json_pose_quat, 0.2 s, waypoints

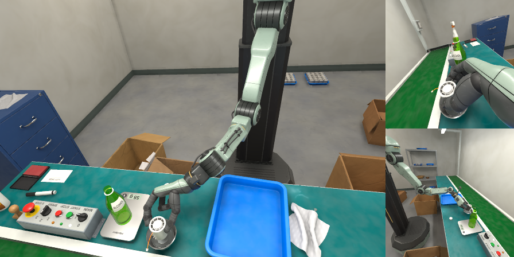R 783 -352 848, 76 -17 -62, -22 -98 0, 46, tips 20 23 149, 31 88 150, 8 87 150, -14 52 67. Camera 1094 -102 1501, -76 -22 -61, -20 97 -11
{"arm": {"position": [0.783, -0.352, 0.848], "rotation": [0.049, 0.895, -0.099, 0.432], "gripper": 0.046, "thumb": [0.020, 0.023, 0.149], "index": [0.031, 0.088, 0.150], "middle": [0.008, 0.087, 0.150], "ring": [-0.014, 0.052, 0.067]}}

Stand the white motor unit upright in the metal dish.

{"arm": {"position": [0.783, -0.352, 0.833], "rotation": [0.043, 0.896, -0.101, 0.430], "gripper": 0.031, "thumb": [0.021, 0.040, 0.145], "index": [0.030, 0.079, 0.148], "middle": [0.008, 0.079, 0.148]}}
